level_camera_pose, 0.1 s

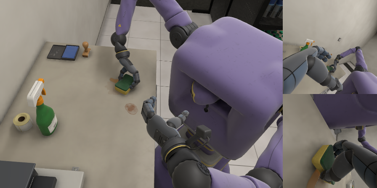R -23 776 745, -28 84 -47, 86 0 -51, 50, tips 16 7 105, 26 72 107, 7 72 107. L 96 463 359, 37 31 88, 92 -1 -39, 74, tips 17 5 106, 26 -85 107, 7 -85 107. Camera 797, 4 75 66, 100 -6 0
R494694436472584453586500449050t500500500i500500500m500500500 L524616340537531588592499461074t500500500i500500500m500500500

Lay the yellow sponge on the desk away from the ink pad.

R489694440472584454586500449035t501505500i500497500m500497500 Lt499500499m500501500
